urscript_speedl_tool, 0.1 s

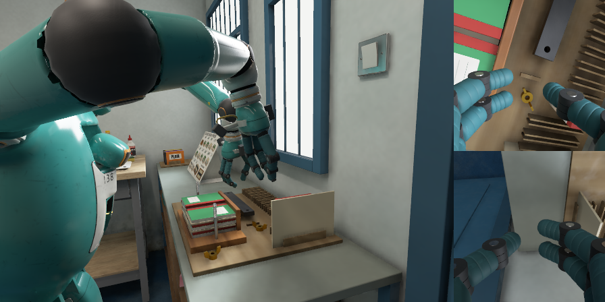R 79 127 526, 26 96 6, -29 1 96, 15, tips 0 -17 145, 12 16 147, -12 16 147. L 27 219 822, 6 96 27, 82 -21 54, 27, tips 0 21 143, 12 -23 145, -12 -23 145. Base. Camera 392, -1 15 99, 100 4 0

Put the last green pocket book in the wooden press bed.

speedl(in_tool([0.000, 0.000, 0.000, 0.00, 0.00, 0.00]), a=5) # right
rq_move(223) # right
set_thumb([0.000, 0.000, 0.000]) # right
set_index([0.000, 0.000, 0.000]) # right
set_middle([0.000, 0.000, 0.000]) # right
speedl(in_tool([-0.064, 0.121, 0.020, -0.26, -0.20, 1.69]), a=5) # left
rq_move(199) # left
set_thumb([0.000, -0.025, -0.005]) # left
set_index([0.000, 0.015, -0.007]) # left
set_middle([0.000, 0.015, -0.007]) # left
set_base([0.000, 0.000, 0.00])
